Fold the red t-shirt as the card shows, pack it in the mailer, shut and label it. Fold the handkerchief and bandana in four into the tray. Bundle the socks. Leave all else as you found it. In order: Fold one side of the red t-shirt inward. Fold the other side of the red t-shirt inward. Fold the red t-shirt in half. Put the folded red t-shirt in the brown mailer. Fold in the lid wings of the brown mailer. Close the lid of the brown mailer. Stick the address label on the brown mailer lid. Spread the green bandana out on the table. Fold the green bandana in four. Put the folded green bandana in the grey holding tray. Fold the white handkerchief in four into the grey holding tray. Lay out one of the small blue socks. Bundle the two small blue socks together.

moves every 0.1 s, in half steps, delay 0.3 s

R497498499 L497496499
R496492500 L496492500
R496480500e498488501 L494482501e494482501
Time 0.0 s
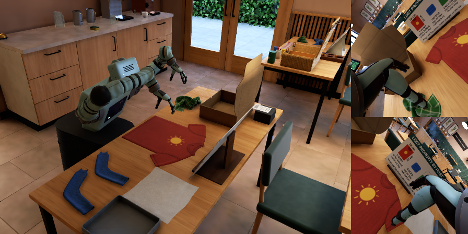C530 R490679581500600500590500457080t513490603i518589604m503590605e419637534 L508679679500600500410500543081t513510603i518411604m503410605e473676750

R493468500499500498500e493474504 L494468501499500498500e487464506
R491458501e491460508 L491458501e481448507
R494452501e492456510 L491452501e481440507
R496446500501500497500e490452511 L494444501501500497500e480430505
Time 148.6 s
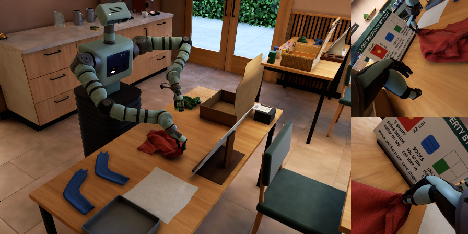C530 R512724553500600499591500459000t511534605i519542605m503543606e417667563 L509708638500600500450500587043t513488604i518433605m503433605e520627720

L462500464500520500500
L460502461500522500500
L458502459500522500500
L458504459499522501500e497504452
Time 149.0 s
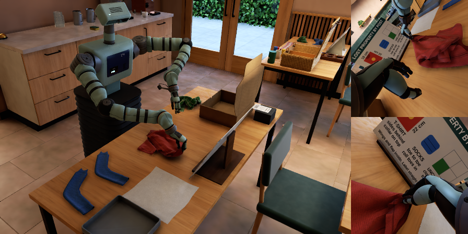C530 R512724553500600499591500459000t511534605i519542605m503543606e417667563 L502708631500600500462500592042t513488604i518434605m503434605e520629713

L460506461497522500500e494502449
L460506461499522499500e494506452
L463506461500522500500
L464506460500522500500
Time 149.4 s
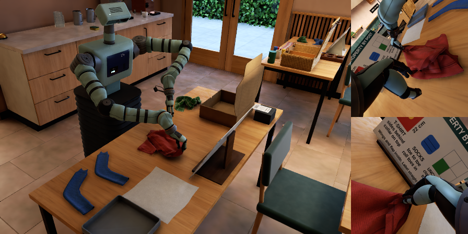C530 R512724553500600499591500459000t511534605i519542605m503543606e417667563 L494710622500600500478500598042t513488604i518434605m503434605e519630702

L464508460500522500500
L466510458499522501500
L464510454499522501500
L463514453499524499500
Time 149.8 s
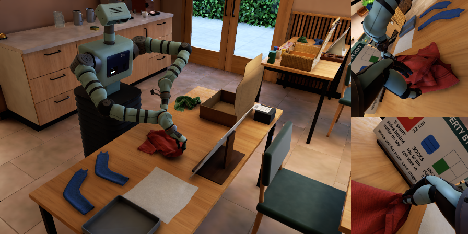C530 R512724553500600499591500459000t511534605i519542605m503543606e417667563 L485713612500600501497499600042t513488604i518434605m503434605e517631691

L462518454499526499500
L463520453499526501500e466496434
L467524457499522501500e463496437
L472528466500518500500
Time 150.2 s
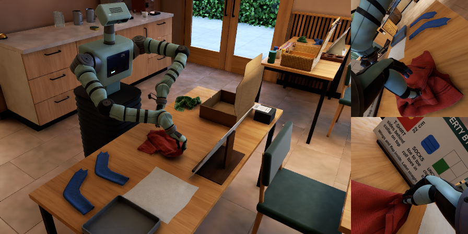C530 R512724553500600499591500459000t511534605i519542605m503543606e417667563 L478716602500600500514500599042t513488604i518434605m503434605e512632679

L481534479500510500500
L489534488499504499500
L495538497
L496542501
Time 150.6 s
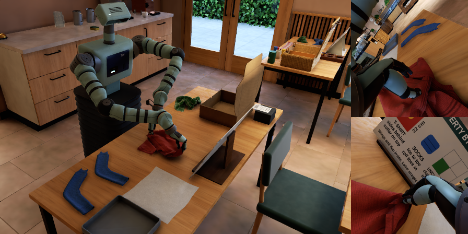C530 R512724553500600500591500459000t511534605i519542605m503543606e417667563 L472724593500600501528500596042t513488604i518434605m503434605e504633667

L497536503
L500524503
L500510503
hold
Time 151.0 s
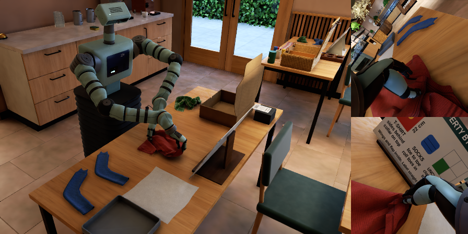C530 R512724553500600500591500459000t511534605i519542605m503543606e417667563 L471732593500600500528500596042t513488604i518434605m503434605e502641665

hold
L499498501
hold
hold
Lt499500501
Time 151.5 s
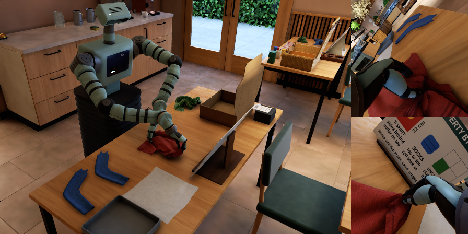C530 R512724553500600500591500459000t511534605i519542605m503543606e417667563 L471734593500600500528500596041t513488604i518434605m503434605e502643665

Lt499496500i500505500m500505500
L498498504t500495500
Lt500495500i500505500m500505500
Lt500495500i500505500m500505500
Lt500496500i500505500m500505500
Lt500495500i500505500m500506500
